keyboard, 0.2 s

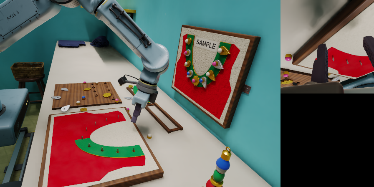R 19 320 549, -21 98 -5, -22 -10 -97, 48. Base. Camera 385, 3 41 91, 100 -8 0

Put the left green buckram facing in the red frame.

> d4 w46 k1 e9 l2
